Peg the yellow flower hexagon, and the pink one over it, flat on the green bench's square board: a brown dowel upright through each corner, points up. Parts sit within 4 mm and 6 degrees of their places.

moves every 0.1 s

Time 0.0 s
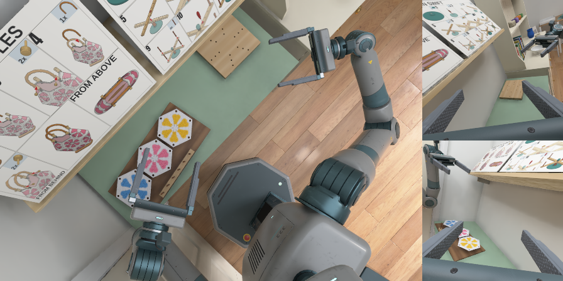C587 R550715322402507480480490597128e653747268 L474683250520529593592527472128e445746177

R500499498500500500460 L500499498
R496502494501499499460
R490508488502498497460
R480516479503496494460
R471524471504495490460
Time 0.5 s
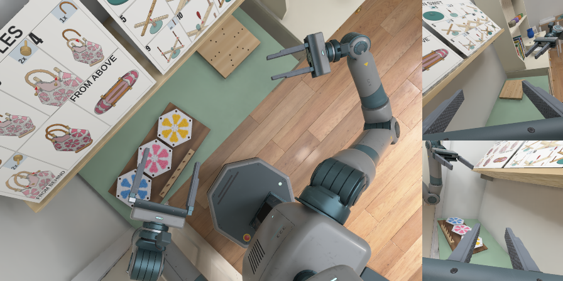C587 R546719318403512478476489597044e653747268 L474683250520529593592527472128e445746177

R464531463505493488474
R461535459505492487500
R460536458505492486500
R459536457506492486500
R459537457506492486500e494482533
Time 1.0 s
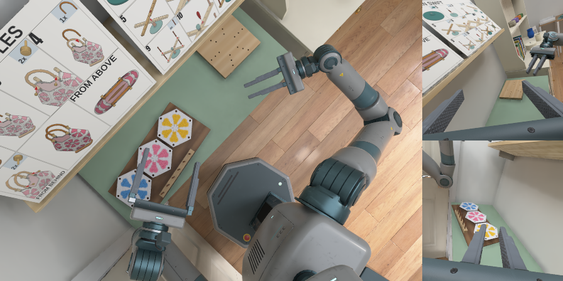C587 R528734302411532469463488592029e652744275 L474683250520529593592527472128e445746177

R459537457506492486500e489480540
R460537458506492486500e482479545
R460536458506492486500e473481549
R461535459506492486500e464484551
R462534460506492486500e455490550
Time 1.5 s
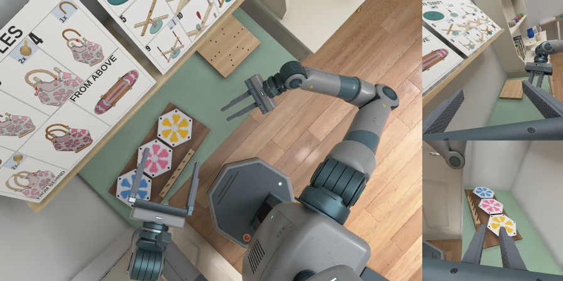C587 R510750285423551461450490586029e644737293 L474683250520529593592527472128e445746177

R464533462506492487500e447501542
R465532464506493487500e438520528 L501499498
R465532464506493487500e431532517
R463532462506493487500e422538509
R462533461506492487500e417537503
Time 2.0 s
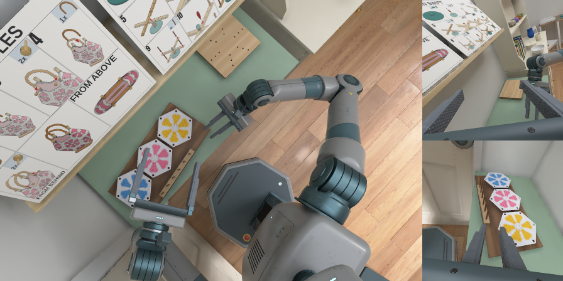C587 R496763271437566459440494580029e619745305 L474683250520529593592527472128e445746177

R462533462506492487500
R465530464505493488500
R471524471505494490500
R479517478504496492500
R489509487
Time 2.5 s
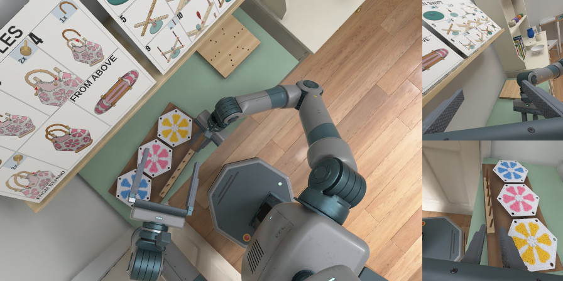C587 R481776258454578458432500573029e590756303 L474683250520529593592527472128e445746177

R496504493501499498500
hold
hold
hold
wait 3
R501498498
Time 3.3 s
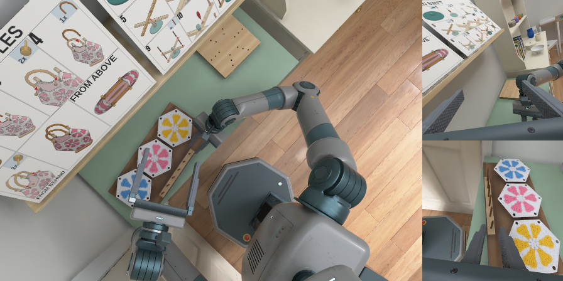C587 R481776257455579458432500573029e587757303 L474683250520529593592527472128e445746177

hold
hold
hold
R495508494
R490517489
R486525485
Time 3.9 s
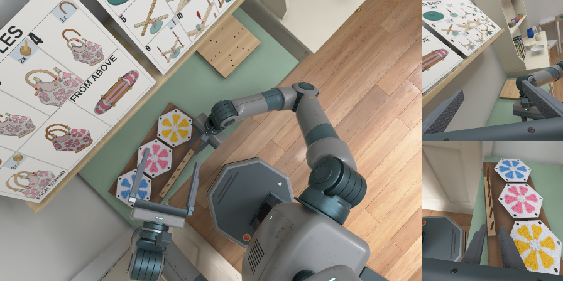C587 R479778255455579458431500573029e586758302 L474683250520529593592527472128e445746177

R485527485
R487526485
R489522488
R493514491500500500500
hold
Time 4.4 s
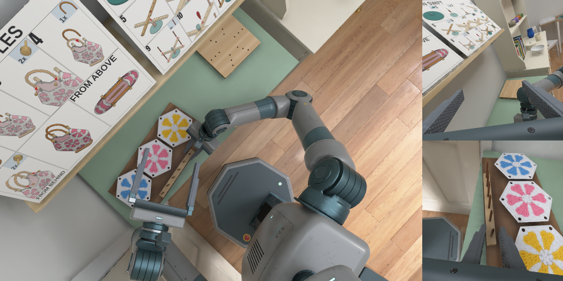C587 R474789250455579458431500573029e582763296 L474683250520529593592527472128e445746177

hold
hold
hold
R501499499500500500471
hold
hold
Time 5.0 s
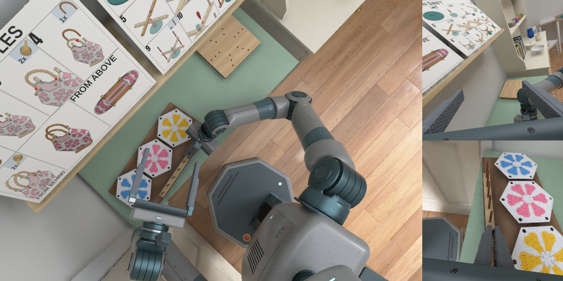C587 R474789250455579458431500573005e582763295 L474683250520529593592527472128e445746177

hold
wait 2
R500494499
R500485499
R500475500501502500500
R500467500500505500500
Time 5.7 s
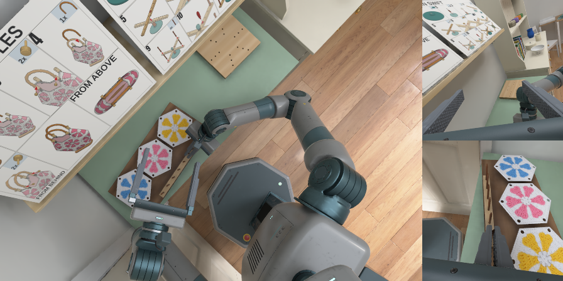C587 R474785250455579458432500573005e581762297 L474683250520529593592527472128e445746177

R503467511500510500500
R509473528500516500500e514494507
R516483546500520500500
R522492559500523500500
R524496565500523500500
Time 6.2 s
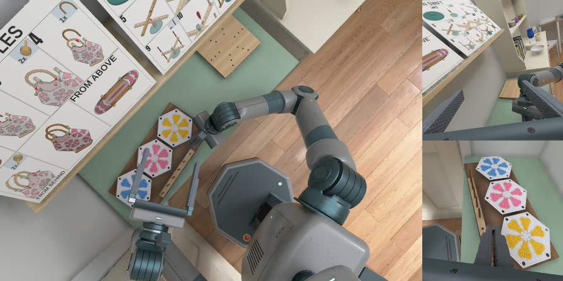C587 R478776263447579469450501587005e589759300 L474683250520529593592527472128e445746177

R525498567501523500500
R525499568501523500500
R525499568501523500500
R526499568501523500500e541485501
R526499568501523500500
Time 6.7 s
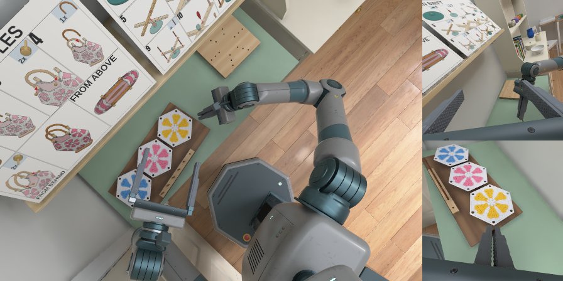C587 R489776292440579488481501598005e609751303 L474683250520529593592527472128e445746177

R526499568501524500500
R527499569501524500500
R527499568501524500500
R527499569501523500500
R527499568501523500500
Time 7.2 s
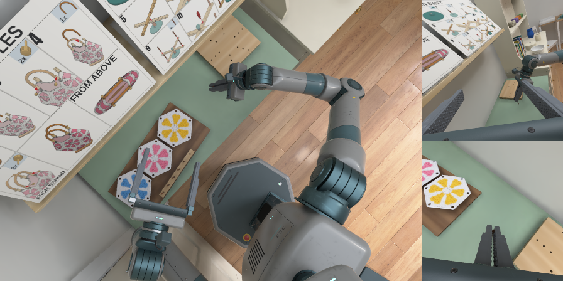C587 R501776321439579509515501599005e622746302 L474683250520529593592527472128e445746177

R528499569501523500500
R528499568501524500500
R529499568501524499500
R529498568501524499500
R529498568501523500500
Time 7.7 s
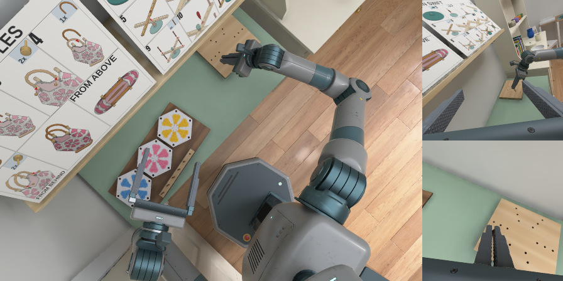C587 R513776350446579529547500588005e626744301 L474683250520529593592527472128e445746177

R529498568501523500500
R529499567501523500500
R528502564500523500500
R527507560500522500500
R521513547501518499500
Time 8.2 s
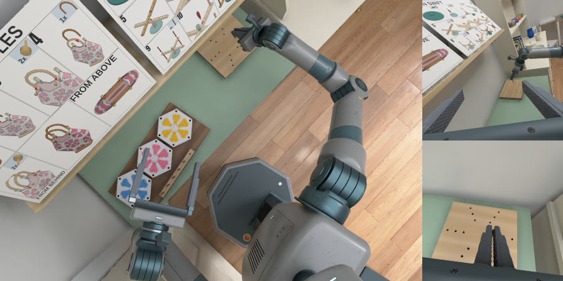C587 R526777379458579544573501568005e623744303 L474683250520529593592527472128e445746177

R514520529501511499500e487511497
R506519513
R502513503
hold
hold
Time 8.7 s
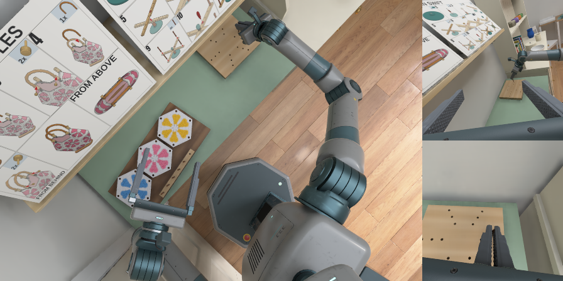C587 R529783386463579549579500561005e620747302 L474683250520529593592527472128e445746177

hold
hold
R500499498
R501501497
R501502497
R501503497
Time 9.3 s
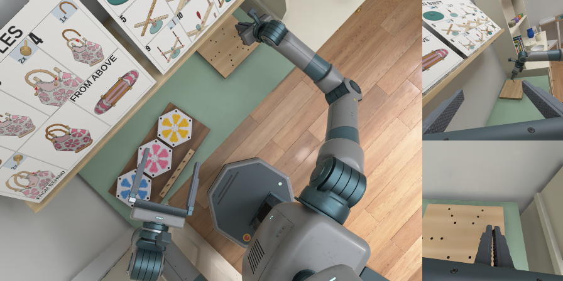C587 R529784386463579549579500561005e620747302 L474683250520529593592527472128e445746177

R501502498
R501502499
R500502499
R500502499
R500503499
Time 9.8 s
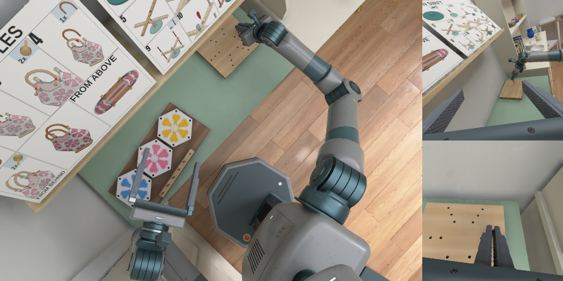C587 R529786386463579548579500561005e620748301 L474683250520529593592527472128e445746177

R500504499
R501505498
R501506498
R501506499
R500506499
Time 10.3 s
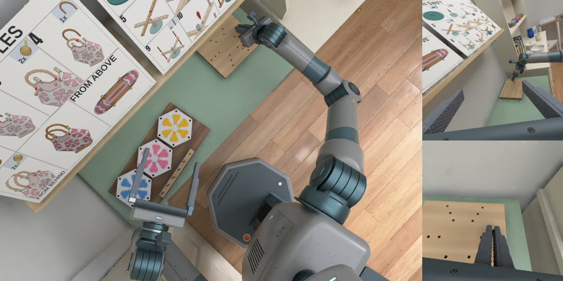C587 R530789386463579549579500561005e620749300 L474683250520529593592527472128e445746177

R500505499
R500505499
R500504499
hold
hold
hold
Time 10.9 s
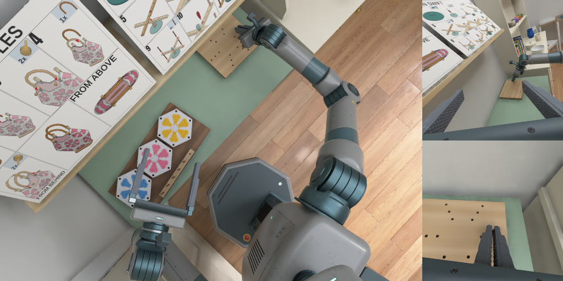C587 R529790386463579549579500561005e620750300 L474683250520529593592527472128e445746177

R501501499500500500523
hold
hold
R500498498
R501496497
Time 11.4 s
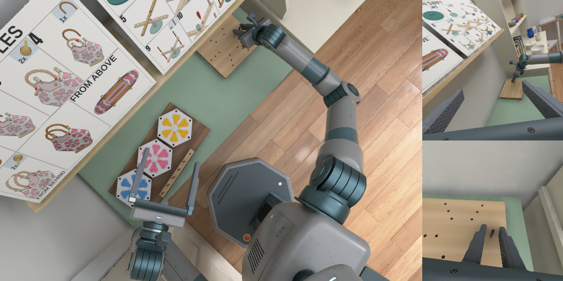C587 R530791386463579549579500561028e620750299 L474683250520529593592527472128e445746177

R504486493
R508474487
R511461478
R511456468500497500500
R500465457500490500500
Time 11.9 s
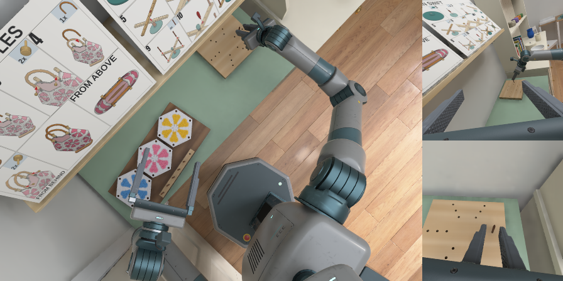C587 R532781380462579549579500561028e625747299 L474683250520529593592527472128e445746177

R488478448500483500500
R477490442500478500500
R472496438499476500500
R470499436499476500500
R470500435499475501500
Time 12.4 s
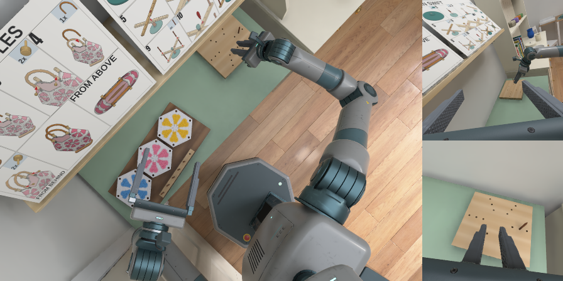C587 R524775357450579536558499581028e632744298 L474683250520529593592527472128e445746177

R471501435499475501500
R471501435499475501500
R471500435499475501500
R471500435500475501500
R471500435500475501500
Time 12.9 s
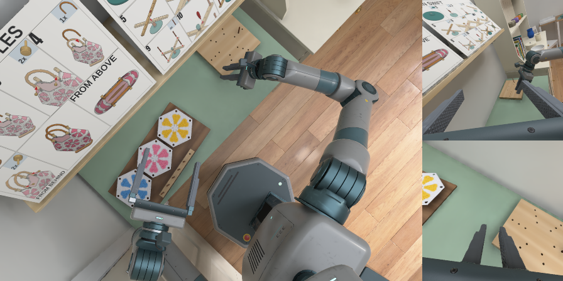C587 R511776331440579516526500596028e631743299 L474683250520529593592527472128e445746177

R471500434500475500500
R472500435499475500500
R473500434499475500500
R473500435499475501500
R474500435499475501500
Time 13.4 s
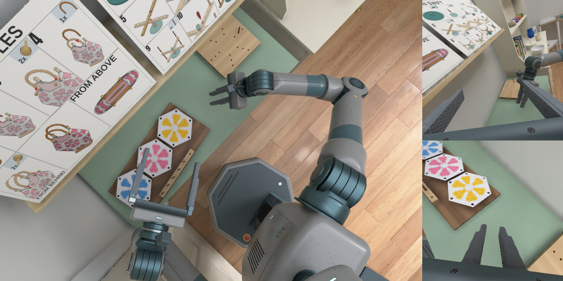C587 R499777304438579494491500600028e622745303 L474683250520529593592527472128e445746177

R474499435499475501500e461517503
R474499435500476501500
R474500435500476500500
R474500436500476500500
R475500436499475500500
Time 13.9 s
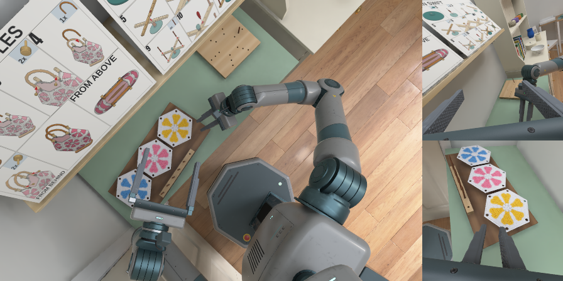C587 R488777280443578475460500592028e604753303 L474683250520529593592527472128e445746177

R476500437499475500500
R477499439499477500500
R479499444500479501500
R483499454500483501500
R488500467500487500500
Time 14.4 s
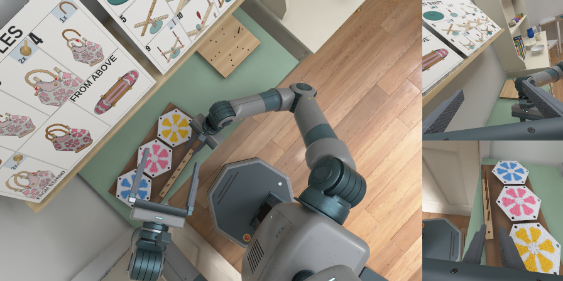C587 R477777254455578456431500572028e583758301 L474683250520529593592527472128e445746177

R494499480500492500500
hold
hold
hold
R500499499
hold
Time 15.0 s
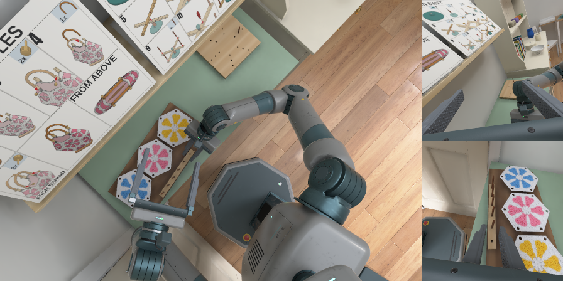C587 R475777249458578453426500567028e578759301 L474683250520529593592527472128e445746177

R497503496
R493511492
R489519487
R487524484e492515481
R487524483
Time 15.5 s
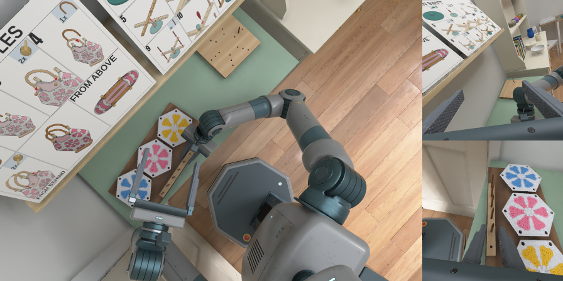C587 R471784245458578453426500567028e576762297 L474683250520529593592527472128e445746177

R488522485
R491516489
R495509493500500501500
R498503497
hold
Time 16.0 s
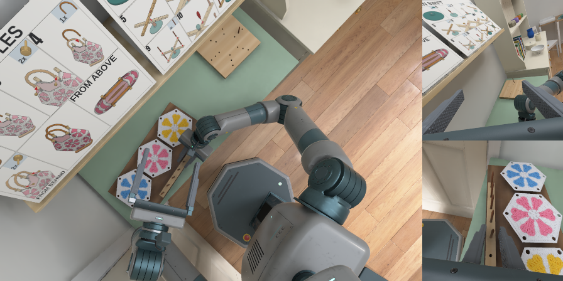C587 R468789242458578453425500567028e574765292 L474683250520529593592527472128e445746177

hold
R500499499500501500472
hold
hold
R500499499500500500500
hold
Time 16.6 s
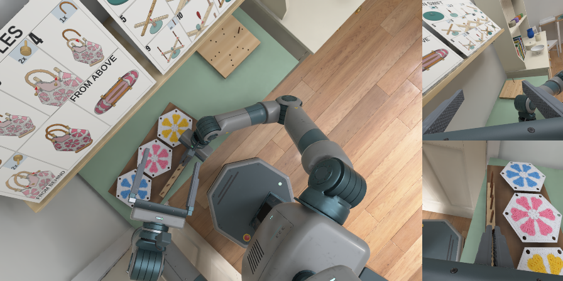C587 R468789242458578453426500567005e574766292 L474683250520529593592527472128e445746177

hold
R500498499
R500490499
R500481500
R500471500500503500500
R501467504500507500500
